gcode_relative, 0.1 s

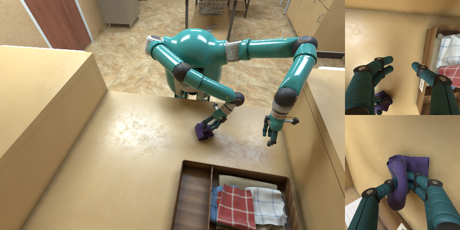R 399 139 47, 29 -54 -79, -37 70 -61, 8, tips 0 -13 144, 12 12 145, -12 12 146. L 491 418 162, 13 7 -99, 99 -1 13, 39, tips 0 29 146, 12 -28 147, -12 -28 147. Base. Camera 1010 120 878, -62 -17 -77, -22 98 -5

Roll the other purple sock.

T1 G91 G1 X-1.3 Y2.1 Z-1.3 A0.8 B0.4 C0.0 S0.0
T2 G91 G1 X0.0 Y0.0 Z0.0 A0.0 B0.0 C0.0 S39.6
